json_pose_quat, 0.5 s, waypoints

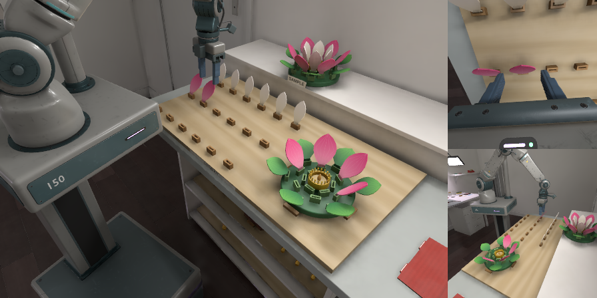R 88 505 113, 0 -5 -100, 97 -22 1, 61. Base. Camera 689 -186 549, -48 61 -63, 79 61 -2
{"arm": {"position": [0.088, 0.505, 0.113], "rotation": [0.020, 0.782, 0.622, -0.018], "gripper": 0.061}, "base": [0.000, 0.000, 0.000]}

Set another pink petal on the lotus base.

{"arm": {"position": [0.086, 0.502, 0.073], "rotation": [0.017, 0.783, 0.622, -0.016]}}
